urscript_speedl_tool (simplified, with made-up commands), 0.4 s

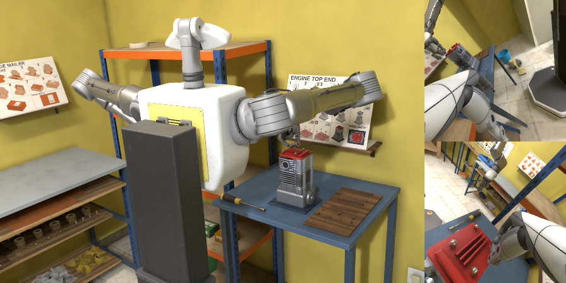R 288 576 1618, 2 100 -1, -91 2 41, 0, tips 18 42 122, 19 61 123, 7 49 68, -11 46 60. L -192 701 1605, 0 100 0, -93 0 36, 74, tips 9 10 133, 16 -112 134, 6 -47 81, -11 -43 72. Base. Camera 817, -2 31 95, 100 8 0

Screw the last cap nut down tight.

right: speedl(in_tool([0.001, -0.002, -0.002, -0.01, 0.01, 1.16]), a=5)
right: rq_move(255)
right: set_thumb([-0.002, -0.023, 0.010])
right: set_index([-0.002, 0.018, 0.010])
right: set_middle([0.000, 0.000, 0.000])
right: set_ring([0.000, 0.000, 0.000])
left: speedl(in_tool([0.000, 0.000, 0.000, 0.00, 0.00, 0.00]), a=5)
left: rq_move(73)
left: set_thumb([0.000, 0.000, 0.000])
left: set_index([0.000, 0.000, 0.000])
left: set_middle([0.000, 0.000, 0.000])
left: set_ring([0.000, 0.000, 0.000])
set_base([0.000, 0.000, 0.000])
